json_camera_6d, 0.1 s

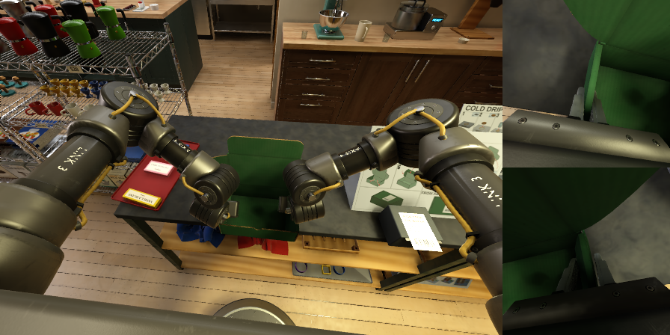R 144 132 693, 6 18 98, 99 10 -8, 31. L -88 136 691, 6 18 98, 99 9 -8, 9. Base. Camera 654, 0 -64 -77
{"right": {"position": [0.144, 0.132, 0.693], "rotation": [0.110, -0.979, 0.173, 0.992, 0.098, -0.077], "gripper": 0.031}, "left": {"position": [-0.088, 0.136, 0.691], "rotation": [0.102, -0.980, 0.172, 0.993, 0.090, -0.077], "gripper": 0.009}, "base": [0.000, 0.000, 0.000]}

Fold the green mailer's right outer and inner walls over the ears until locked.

{"right": {"position": [0.150, 0.131, 0.691], "rotation": [0.110, -0.979, 0.173, 0.992, 0.098, -0.077], "gripper": 0.022}, "left": {"position": [-0.089, 0.137, 0.691], "rotation": [0.106, -0.979, 0.173, 0.993, 0.094, -0.078], "gripper": 0.000}, "base": [0.000, 0.000, 0.000]}
